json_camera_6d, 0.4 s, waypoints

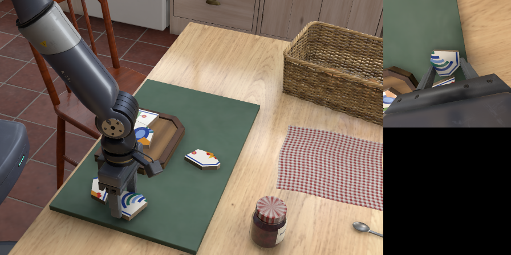R -140 150 1094, -3 78 63, -34 59 -74, 62. Base. Camera 849, 3 -78 -63
{"arm": {"position": [-0.140, 0.150, 1.094], "rotation": [0.941, 0.231, -0.246, -0.336, 0.588, -0.736], "gripper": 0.062}, "base": [0.000, 0.000, 0.000]}

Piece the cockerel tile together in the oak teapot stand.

{"arm": {"position": [-0.134, 0.111, 1.085], "rotation": [0.993, 0.094, -0.073, -0.116, 0.625, -0.772], "gripper": 0.056}, "base": [0.000, 0.000, 0.000]}
